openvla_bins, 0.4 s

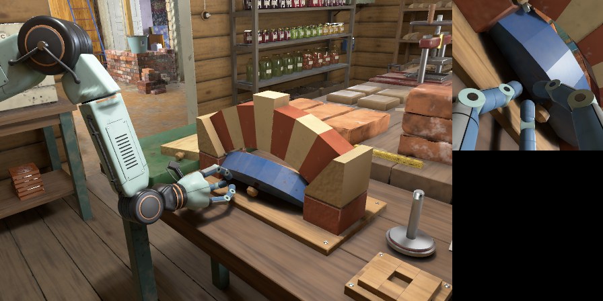R 1 85 899, 72 -13 68, 64 -28 -72, 16, tips 0 -16 147, 14 8 147, -14 8 146. Base. Camera 454, -4 -93 -37

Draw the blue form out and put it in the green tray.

132 127 132 128 128 128 29 128 128 128 128 128 128 128 128 128 128 128 128
